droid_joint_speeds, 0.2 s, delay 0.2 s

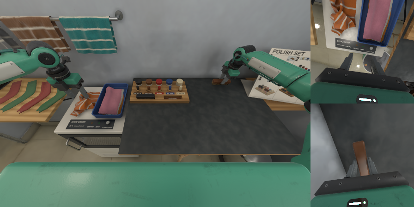R joints 83 54 -85 72 -96 80 -72, 709 -471 917, 14 0 -99, -99 0 -14, 31. L joints 112 73 -107 119 97 -90 45, 477 381 1009, 0 0 -100, 0 -100 0, 58. Torso joints 610. Base. Head 0 52. Camera 130 0 1394, 61 0 -79, 0 -100 0

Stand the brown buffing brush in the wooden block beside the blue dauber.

[0.05, 0.05, -0.07, 0.42, 0.02, 0.11, 0.37, 0.79, 0.00, 0.00, 0.00, 0.00, 0.00, 0.00, 0.00, 0.48, -0.001, 0.000, 0.000, 0.00, 0.00, 0.00]
